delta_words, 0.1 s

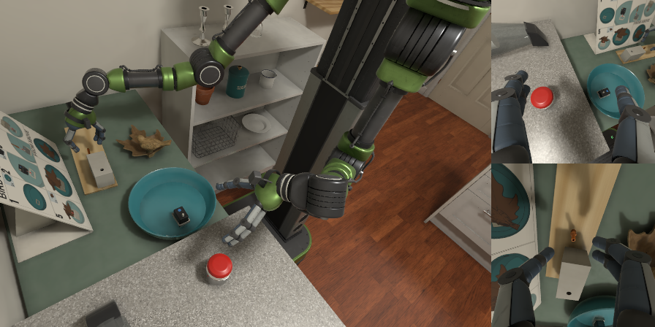R -406 782 745, -2 100 0, 65 1 76, 57, tips 0 -38 146, 12 37 147, -12 37 147. L 63 571 387, -75 64 -15, -20 0 98, 126, tips 0 75 145, 12 -74 147, -12 -74 147. Base. Camera 1650, 14 72 69, 98 -19 0

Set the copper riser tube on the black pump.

R left 5 down 10 away 4 cw 2 tipright 1 open 1t500500500i500500500m500500500 L right 0 B500500500
